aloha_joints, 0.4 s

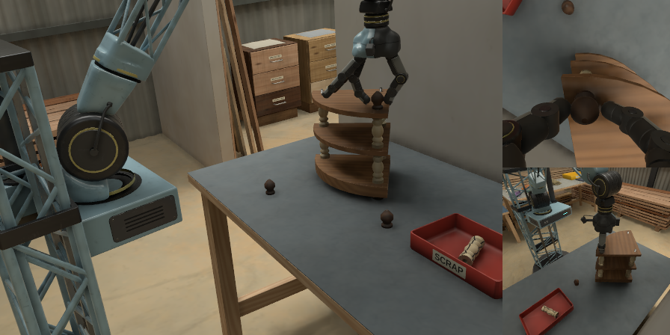R joints 16 31 12 89 -7 61 -124, 768 -105 294, 0 0 -100, -51 86 0, 34, tips 0 -29 176, 30 125 157, 0 27 178, -30 122 159. Torso joints 475. Base. Camera -215 -1014 684, 49 78 -39, 82 -57 -10
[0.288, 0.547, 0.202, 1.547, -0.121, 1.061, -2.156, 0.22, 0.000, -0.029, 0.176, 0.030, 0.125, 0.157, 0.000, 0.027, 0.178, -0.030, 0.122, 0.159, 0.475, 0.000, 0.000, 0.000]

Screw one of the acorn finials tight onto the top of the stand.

[0.285, 0.545, 0.196, 1.545, -0.117, 1.064, -2.133, 0.18, 0.000, -0.028, 0.176, 0.030, 0.124, 0.158, 0.000, 0.022, 0.178, -0.030, 0.125, 0.157, 0.475, 0.000, 0.000, 0.000]
